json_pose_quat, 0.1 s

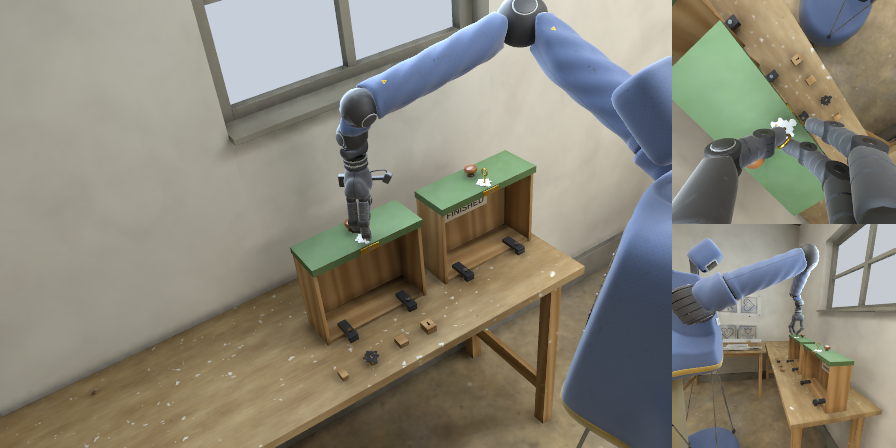R 782 78 327, -1 2 -100, -57 82 2, 8, tips 0 -8 174, 15 37 178, -15 8 175. Base. Camera -236 947 1268, 65 -50 -57, -68 -72 -15
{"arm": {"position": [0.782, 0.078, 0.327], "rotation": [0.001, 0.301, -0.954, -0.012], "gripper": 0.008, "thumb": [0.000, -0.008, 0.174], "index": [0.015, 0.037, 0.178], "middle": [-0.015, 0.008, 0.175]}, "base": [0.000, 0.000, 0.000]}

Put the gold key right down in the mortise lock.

{"arm": {"position": [0.781, 0.078, 0.324], "rotation": [0.003, 0.293, -0.956, -0.011], "gripper": 0.000, "thumb": [0.000, -0.006, 0.174], "middle": [-0.015, 0.006, 0.174]}}
